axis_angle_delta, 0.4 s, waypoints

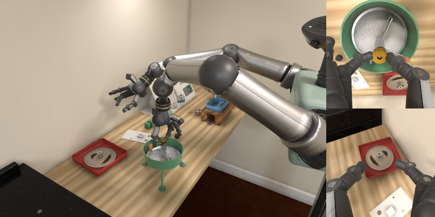R 833 46 238, 43 69 -58, 86 -51 4, 50, tips 0 -35 145, 23 102 129, 0 33 146, -23 103 129. L 587 141 176, 1 0 -100, 33 94 1, 19, tips 0 17 144, 23 -82 143, 0 -19 145, -23 -89 140. Camera 250 918 771, 35 -81 -47, -92 -39 -1

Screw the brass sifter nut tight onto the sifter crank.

right position: 0.0 0.0 0.0; rotation: -0.17 0.67 -0.72 0.4; gripper: 5.0; thumb: 0.0 0.0 0.0; index: 0.0 -0.1 0.0; middle: 0.0 0.0 0.0; ring: 0.0 -0.1 0.0
left position: 0.1 -0.1 0.0; rotation: 0.01 0.01 -1.00 53.1; gripper: 0.5; thumb: 0.0 -3.3 -2.0; index: 0.0 0.3 0.1; middle: 0.0 4.9 -3.4; ring: 0.0 0.0 0.0
